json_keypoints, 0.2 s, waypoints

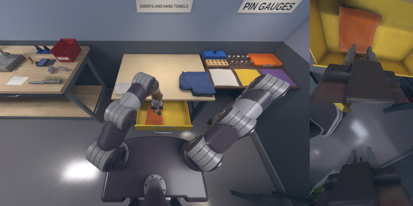R 263 -419 807, -2 0 -100, 83 -55 -2, 35. L 430 -19 788, 1 0 -100, -1 -100 0, 35. Base. Head 0 58. Camera 12 -3 1592, 53 0 -85, 0 -100 0
{"right": {"points": [266.1, -419.0, 926.5, 240.6, -403.7, 807.1, 286.2, -434.0, 806.0]}, "left": {"points": [429.3, -18.5, 908.2, 429.8, -46.0, 788.3, 430.5, 8.7, 788.2]}, "base": [0.0, 0.0, 0.000], "head": [-0.001, 1.011]}

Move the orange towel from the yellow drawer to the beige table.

{"right": {"points": [266.2, -419.1, 926.2, 240.7, -403.7, 806.8, 286.3, -434.0, 805.7]}, "left": {"points": [429.2, -32.8, 899.3, 429.8, -57.1, 778.7, 430.1, -2.4, 780.1]}, "base": [0.1, 0.0, 0.000]}
